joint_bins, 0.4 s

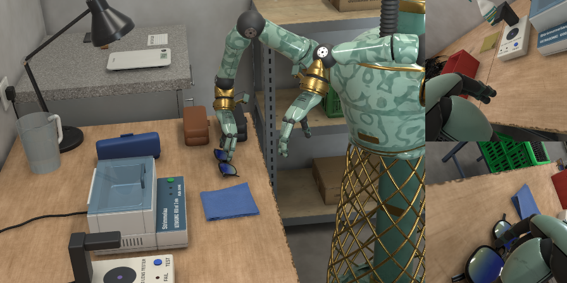R joints 136 25 -52 117 -100 58 -5, 289 -359 27, 16 -19 -97, 57 82 -7, 42, tips 13 2 105, 13 76 105, 5 36 62. L joints 135 5 68 87 100 69 -101, 430 -22 218, 0 0 -100, -100 0 0, 81, tips 13 10 103, 18 -89 104, 3 -90 105. Torso joints 570. Camera 1432 664 867, -65 -60 -47, -66 75 -6

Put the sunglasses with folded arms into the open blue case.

123 134 132 124 131 126 124 130 128 128 128 128 128 128 128 128 128 128 128 128 128 128 128 128 255 128 128 128 128 128 128 128 128 128 128
